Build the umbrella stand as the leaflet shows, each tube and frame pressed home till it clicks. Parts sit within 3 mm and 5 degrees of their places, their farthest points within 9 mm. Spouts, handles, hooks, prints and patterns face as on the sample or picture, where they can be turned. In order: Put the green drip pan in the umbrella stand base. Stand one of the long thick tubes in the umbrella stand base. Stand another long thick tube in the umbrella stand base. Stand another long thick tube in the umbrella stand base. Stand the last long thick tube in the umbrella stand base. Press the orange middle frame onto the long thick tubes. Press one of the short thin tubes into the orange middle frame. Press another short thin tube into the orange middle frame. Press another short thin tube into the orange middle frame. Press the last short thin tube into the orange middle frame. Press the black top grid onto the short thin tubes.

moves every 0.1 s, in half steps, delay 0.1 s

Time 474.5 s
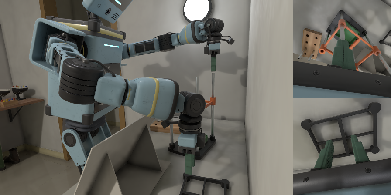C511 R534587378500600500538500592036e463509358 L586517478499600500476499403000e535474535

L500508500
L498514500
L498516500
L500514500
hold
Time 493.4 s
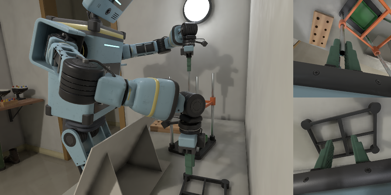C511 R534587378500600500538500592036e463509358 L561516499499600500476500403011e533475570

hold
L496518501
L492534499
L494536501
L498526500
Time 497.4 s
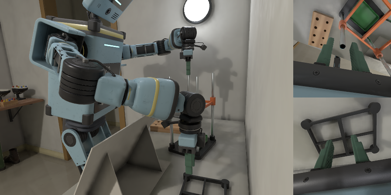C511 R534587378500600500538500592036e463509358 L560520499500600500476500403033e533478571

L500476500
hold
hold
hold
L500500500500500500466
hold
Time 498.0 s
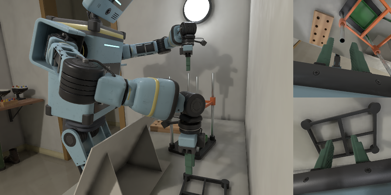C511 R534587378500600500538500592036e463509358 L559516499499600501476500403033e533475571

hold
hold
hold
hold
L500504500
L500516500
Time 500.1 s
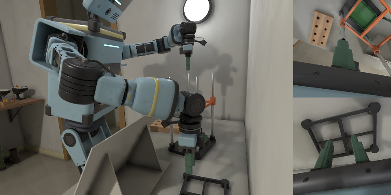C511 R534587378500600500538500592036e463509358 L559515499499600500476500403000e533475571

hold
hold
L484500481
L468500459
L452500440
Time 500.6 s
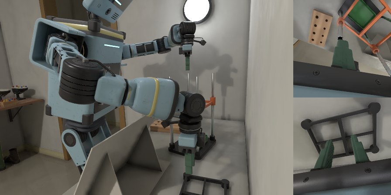C511 R534587378500600500538500592036e463509358 L557515497499600500476500403000e533475570

L440498426
L434498418
L432498417
L432498417e503486426
L434498418
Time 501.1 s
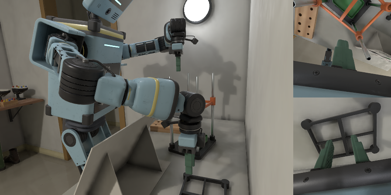C511 R534587378500600500538500592036e463509358 L540515476500600500476500403000e536473555

L445502431
L456508447
L474520468
L489532486
L497534496
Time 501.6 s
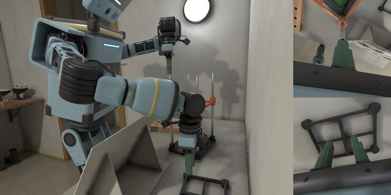C511 R534587378500600500538500592036e463509358 L529517462500600500476500403000e536472539

L500530500
L500534502
L502544502
L502544502
L503542504
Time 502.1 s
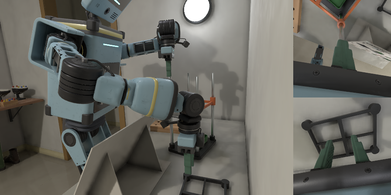C511 R533587378500600500538500592036e463509358 L528519461501600499476499403000e536474539

L503524504
L503502504
L502484502
L504470499
L516472487
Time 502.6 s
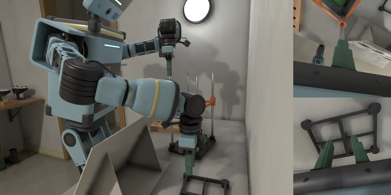C511 R534587378500600500538500592036e463509358 L529516461500600500476500403000e536472538

L533490472
L557500455
L573500442
L578500439
L574502440500500500500
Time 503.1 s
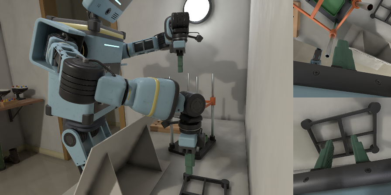C511 R534587378500600500538500592036e463509358 L542514450499600500476500403000e534472529

L564506450
L548510461
L529522479
L513532492
L504534499
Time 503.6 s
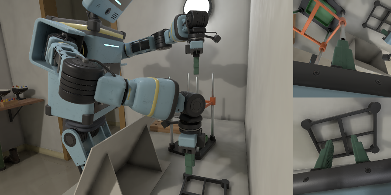C511 R534587378500600500538500592036e463509358 L555518440499600501476500403000e528472512

L500528500
L500538500
L502546500
L502548502
L502544502
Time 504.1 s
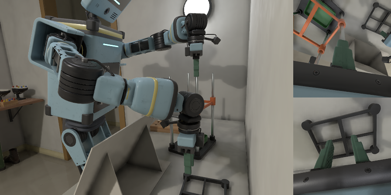C511 R533587378500600500538500592036e463509358 L555519440501600499476499403000e528474512

L502528500
L502508500
L502490500
L500476500
L498474500
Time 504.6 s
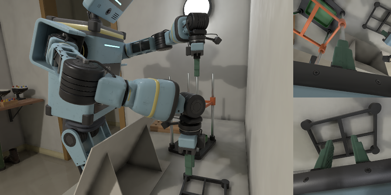C511 R534588378500600500538500592036e463510358 L555518440499600501476500403000e528473512

hold
hold
hold
hold
hold
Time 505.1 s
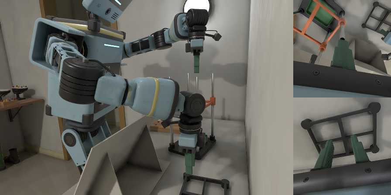C511 R534587378500600500538500592036e463509358 L555515440500600500476500403000e528471511

hold
L500504502
hold
hold
hold
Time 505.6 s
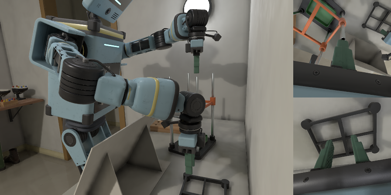C511 R534587378500600500538500592036e463509358 L555515440500600500476500403000e528472512

R504520497 L511494516
R511542494 L523486538
R517564493 L537480560
R521576490 L546476575
R517578491 L550474582
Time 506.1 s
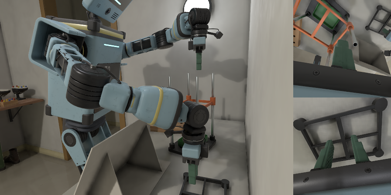C511 R537597376500600500538500592036e466513361 L561512450500600500476500403000e530470518

R511572494 L552472582
R506558497 L552470584
R502540500500502500464 L550472584500500500500
R500520500 L550472584
L552474584
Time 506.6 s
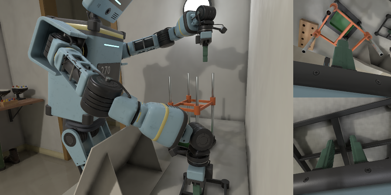C511 R539613375500600500539500592024e471521370 L575504472499600500476500403000e534467535

L552472584
L550472584
L552472584
L552474584
L549476579
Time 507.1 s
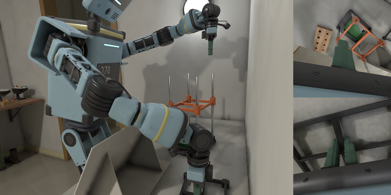C511 R539613375500600500539500592011e471522370 L589495496499600500476500403000e534463545

L544478573
L535482557
L523488538
L511496518
hold
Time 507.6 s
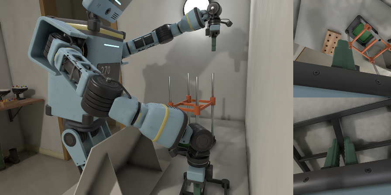C511 R539613375500600500539500592011e471522370 L599490511499600500476500403000e533460544

hold
R500500500
hold
R500488500
R500464500
R500436500
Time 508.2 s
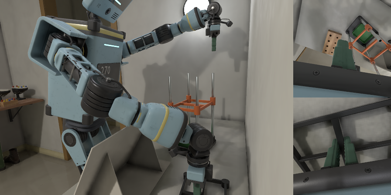C511 R539612375500600500539500592011e471521370 L599490511499600500476500403000e533460543

R498412502
R498398502500502500500
R499394504500504500500e488446466
R499392506500504500500
R501392508500504502500
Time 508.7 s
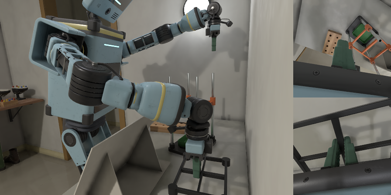C511 R539588376501600500541500591011e467510361 L599490511499600500476500403000e533460543

R502392510500506502500
R500392512500506500500
R501394516500506500500
R501394518502506500500
R500396524500506502500
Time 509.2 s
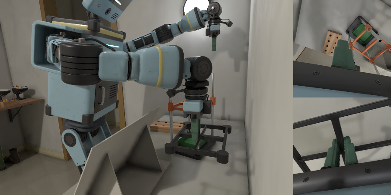C511 R539559379501600500545500589011e466497356 L599490511499600500476500403000e533460543

R501398530500504502500
R504402542500504500500
R503406552500506500500
R504420566500506500500
R506432580500504500500e538466528
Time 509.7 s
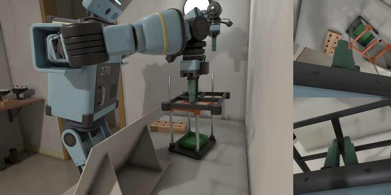C511 R539531389500600500550500587011e470487357 L599490511499600500476500403000e533460543

R508442588500504500500e543468535
R507448592500506500500e546468540
R507452596500506500500e545456545
R510456598500506500500e546456553
R512460599e545462559
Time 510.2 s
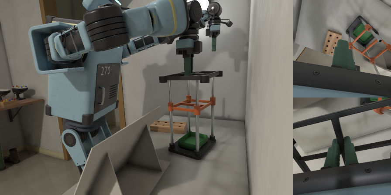C511 R541515413500600500554500584011e482477367 L599491511499600500476500403000e533460543

R514466601502504500500e542456563
R514470601500506500500e541458570
R516470601500506500500e540468576
R515472603500506500500
R515472603502506498500
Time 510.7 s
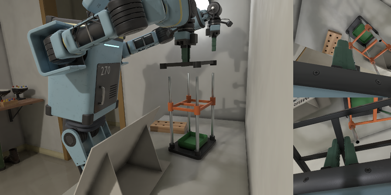C511 R545506441500600500559500581011e494467386 L599490511499600500476500403000e533460543

R515474605502504498500
R517474605500504500500
R516476601500504500500
R514480597500504498500
R511486583
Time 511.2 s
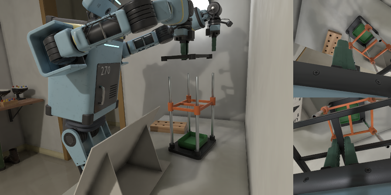C511 R550499469500600500562500578011e501461412 L599491511499600500476500403000e533460543

R509492561
R506498533
R502500512
hold
hold
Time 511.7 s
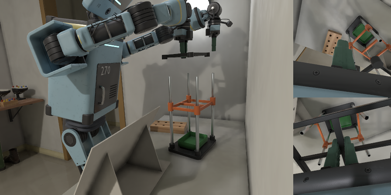C511 R552497484500600500563500577011e502460427 L599491511499600500476500403000e533460543

hold
R504518489
R509536474500500502500
R512550463
R515554459
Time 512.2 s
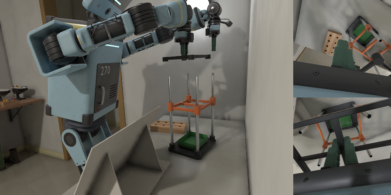C511 R552501481500600500563500578011e503462424 L599490511499600500476500403000e533460543

R514558463502500500500
R511558470
R505548481
R501534494
R500526500
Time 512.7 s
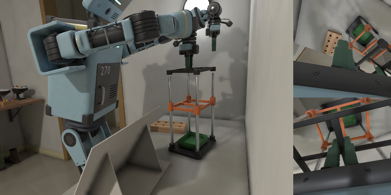C511 R555516472500600501563499577011e504471415 L599491511499600500476500403000e533460543

R500522500
R500518500
R500516500
R500510502
R500510502
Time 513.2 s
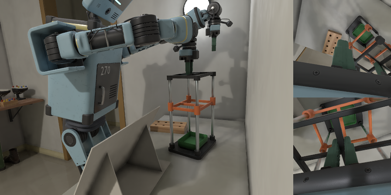C511 R555522472500600501563499577011e504474415 L599490511499600500476500403000e533460543

hold
hold
R500518502
R500528502
R500534502
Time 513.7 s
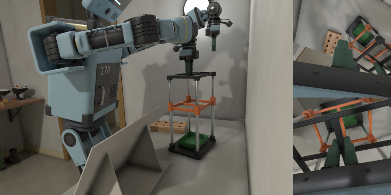C511 R556522472500600501563499577011e504474415 L599490511499600500476500403000e533460543

R500540502500500502500
R500542502
R500540502
R500530502
R500522502
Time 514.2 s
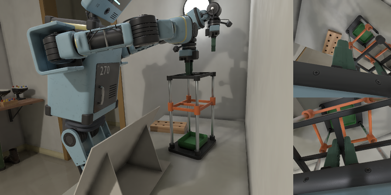C511 R555522472501600501563499577011e504474415 L598491511499600500476500403000e533460543

R500520502
hold
hold
hold
R500508502
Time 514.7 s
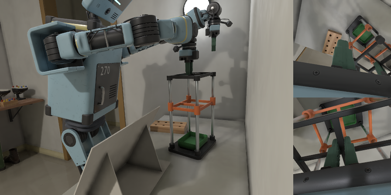C511 R555522472500600501563499577011e504474414 L599490511499600500476500403000e533460543

R500496502
R500494502
hold
hold
hold
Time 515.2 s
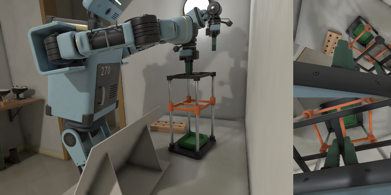C511 R555522472500600501563499577011e504474414 L599490511499600500476500403000e533460543

R500496502500500502525 L500504500500500500536
hold
hold
R500504500
hold
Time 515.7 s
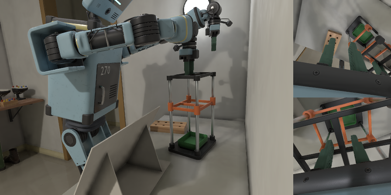C511 R555521472499600501563500577036e504473415 L599490511500600500476500403034e533460544

hold
R500498500
R498482500
R497464496
R494454487
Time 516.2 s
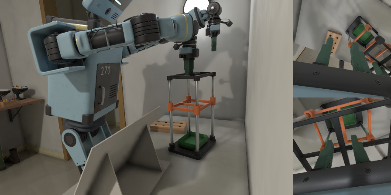C511 R555518472499600501563500577036e504472415 L599490511499600500476500403036e533460543

R489456472
R480466449
R473474430
R467480419
R465480417
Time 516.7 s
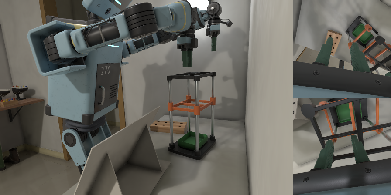C511 R550508459500600501563500577036e501467404 L599490511499600500476500403036e533460543

R465482421e466490423
R469484428500500500500e465490433
R478488445
R485494462
R492500481
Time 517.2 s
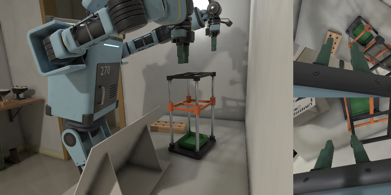C511 R542504441500600501563499577036e492465385 L599490511499600500476500403036e533460543

hold
hold
hold
R500500500
hold
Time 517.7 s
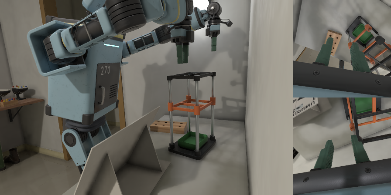C511 R542504439500600501563499577036e491466383 L599490511499600500476500403036e533460543

hold
L500500500
hold
hold
hold
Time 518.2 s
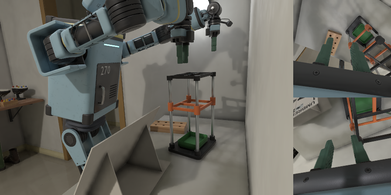C511 R542504439500600501563499577036e491466383 L599490511499600500476500403036e533460543

done
